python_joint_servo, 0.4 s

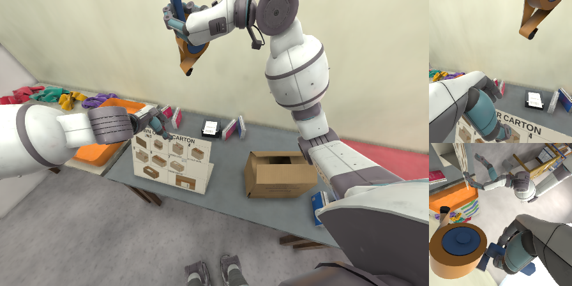R joints 56 33 -16 125 78 -59 -112, 651 -56 679, 88 45 15, -39 86 -33, 16, tips 22 38 154, 30 75 154, 6 75 154. L joints 97 55 -101 134 33 -63 112, 579 71 332, 14 -41 -90, -98 -16 -8, 69, tips 21 -13 153, 30 -103 154, 6 -103 154. Torso joints 556. Base. Head -14 52. Camera 120 -18 769, 60 -15 -79, -25 -97 0
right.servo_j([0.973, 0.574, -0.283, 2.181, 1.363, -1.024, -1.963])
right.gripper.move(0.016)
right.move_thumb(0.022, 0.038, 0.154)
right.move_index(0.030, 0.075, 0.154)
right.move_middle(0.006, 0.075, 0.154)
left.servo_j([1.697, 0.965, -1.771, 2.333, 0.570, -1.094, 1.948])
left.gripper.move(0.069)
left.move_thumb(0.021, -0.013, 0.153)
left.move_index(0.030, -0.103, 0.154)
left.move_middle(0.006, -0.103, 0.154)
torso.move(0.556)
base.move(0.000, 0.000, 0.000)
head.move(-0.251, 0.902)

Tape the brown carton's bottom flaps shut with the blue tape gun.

right.servo_j([0.975, 0.575, -0.286, 2.179, 1.363, -1.026, -1.968])
right.gripper.move(0.001)
right.move_thumb(0.013, 0.067, 0.143)
right.move_index(0.030, 0.059, 0.148)
right.move_middle(0.006, 0.062, 0.149)
left.servo_j([1.697, 0.964, -1.772, 2.332, 0.570, -1.094, 1.947])
left.move_middle(0.006, -0.103, 0.155)
base.move(0.000, 0.000, 0.004)
head.move(-0.253, 0.902)
